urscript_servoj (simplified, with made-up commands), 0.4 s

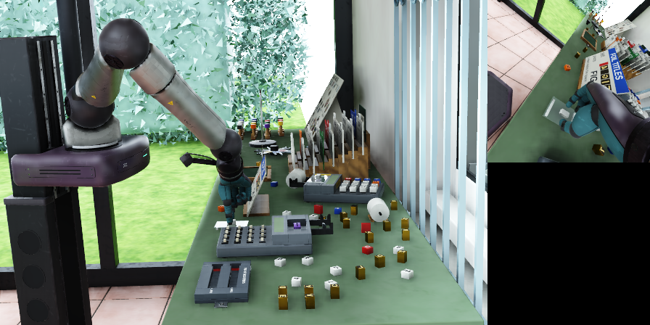R joints 48 65 51 118 -25 28 -88, 378 88 29, 0 0 -100, -15 99 0, 16, tips 15 25 124, 15 68 125, 6 44 74, -10 40 66, -21 39 60. Torso joints 720. Base. Camera 833 -1433 501, -26 94 -21, 97 25 -5
servoj([0.8302, 1.1410, 0.8978, 2.0544, -0.4376, 0.4829, -1.5276])
rq_move(213)
set_thumb([0.015, 0.025, 0.124])
set_index([0.015, 0.068, 0.125])
set_middle([0.006, 0.044, 0.074])
set_ring([-0.010, 0.040, 0.066])
set_little([-0.021, 0.039, 0.060])
set_torso([0.720])
set_base([0.000, 0.000, 0.0000])

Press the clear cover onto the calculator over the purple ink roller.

servoj([0.8204, 1.1619, 0.8810, 2.0445, -0.4464, 0.4713, -1.5326])
rq_move(212)
set_ring([-0.010, 0.040, 0.065])
set_little([-0.021, 0.039, 0.059])
set_base([0.000, 0.000, -0.0001])
